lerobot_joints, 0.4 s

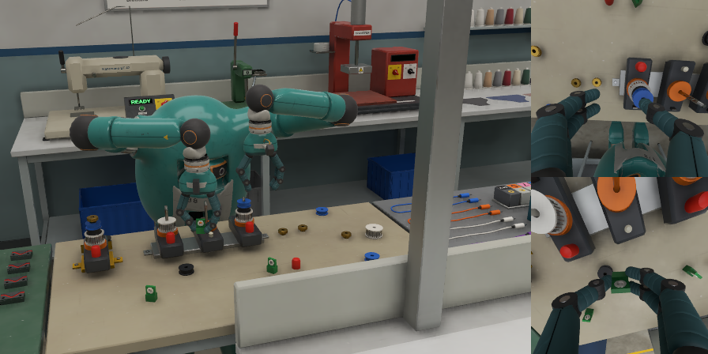R joints 128 51 -82 82 106 -92 -15, 567 -92 110, 1 0 -100, 29 96 1, 16, tips 0 -16 144, 12 16 146, -12 16 146. L joints 125 59 -66 104 -72 102 -14, 466 96 162, 1 0 -100, 0 -100 0, 54, tips 0 36 145, 12 -35 146, -12 -35 146. Torso joints 370. Base. Camera 1866 -319 688, -90 28 -33, 30 96 -1
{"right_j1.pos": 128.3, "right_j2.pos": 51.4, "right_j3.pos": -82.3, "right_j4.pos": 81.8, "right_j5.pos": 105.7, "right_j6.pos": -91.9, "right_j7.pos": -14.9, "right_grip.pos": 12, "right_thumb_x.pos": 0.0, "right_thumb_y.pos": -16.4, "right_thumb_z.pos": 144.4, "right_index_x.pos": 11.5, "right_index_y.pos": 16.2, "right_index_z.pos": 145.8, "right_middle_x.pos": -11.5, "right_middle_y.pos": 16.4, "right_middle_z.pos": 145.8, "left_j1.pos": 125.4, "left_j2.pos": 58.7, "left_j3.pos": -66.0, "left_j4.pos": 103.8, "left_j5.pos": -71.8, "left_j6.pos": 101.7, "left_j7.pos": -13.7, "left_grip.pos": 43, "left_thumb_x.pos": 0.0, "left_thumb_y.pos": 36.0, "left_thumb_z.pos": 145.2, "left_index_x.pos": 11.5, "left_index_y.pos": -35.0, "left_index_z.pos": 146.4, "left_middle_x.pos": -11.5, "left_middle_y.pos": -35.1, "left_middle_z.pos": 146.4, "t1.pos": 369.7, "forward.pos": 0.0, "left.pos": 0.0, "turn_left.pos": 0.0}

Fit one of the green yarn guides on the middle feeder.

{"right_j1.pos": 133.3, "right_j2.pos": 56.0, "right_j3.pos": -78.2, "right_j4.pos": 98.8, "right_j5.pos": 111.7, "right_j6.pos": -94.8, "right_j7.pos": -6.4, "right_grip.pos": 1, "right_thumb_x.pos": 0.0, "right_thumb_y.pos": -3.7, "right_thumb_z.pos": 138.6, "right_index_x.pos": 11.5, "right_index_y.pos": 5.9, "right_index_z.pos": 142.4, "right_middle_x.pos": -11.5, "right_middle_y.pos": 6.0, "right_middle_z.pos": 142.4, "left_j1.pos": 118.5, "left_j2.pos": 71.4, "left_j3.pos": -64.7, "left_j4.pos": 104.8, "left_j5.pos": -74.4, "left_j6.pos": 101.7, "left_j7.pos": -27.1, "left_grip.pos": 44, "left_thumb_x.pos": 0.0, "left_thumb_y.pos": 36.8, "left_thumb_z.pos": 145.2, "left_index_x.pos": 11.5, "left_index_y.pos": -36.0, "left_index_z.pos": 146.4, "left_middle_x.pos": -11.5, "left_middle_y.pos": -36.1, "left_middle_z.pos": 146.4, "t1.pos": 367.7, "forward.pos": 0.0, "left.pos": -0.1, "turn_left.pos": 0.0}
